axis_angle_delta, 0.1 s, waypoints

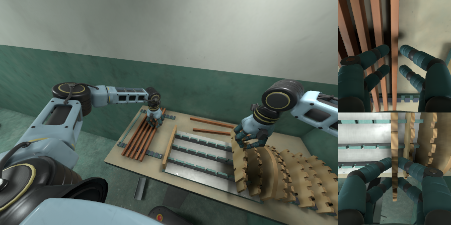R 463 -137 226, 0 -3 -100, 13 -99 3, 2, tips 19 -9 130, 19 10 131, -19 9 131, -19 -9 130. L 517 303 59, 0 -1 -100, 13 -99 1, 15, tips 19 15 131, 19 -16 131, -19 -16 131, -19 16 131. Base. Camera 129 35 619, 65 29 -70, 41 -91 0

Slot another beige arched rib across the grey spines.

right position: -0.2 0.5 -5.1; rotation: 1.00 0.06 0.03 0.5; gripper: 0.0; thumb: 0.0 2.2 -1.3; index: 0.0 -3.4 -2.3; middle: 0.0 -3.3 -2.2; ring: 0.0 3.2 -2.2
left position: 0.0 -0.1 0.1; rotation: 0.14 -0.73 0.67 0.5; gripper: 1.4; thumb: 0.0 -0.1 -0.1; index: 0.0 0.0 0.0; middle: 0.0 0.0 0.0; ring: 0.0 0.0 0.0
base: 0.0 0.0 0.0
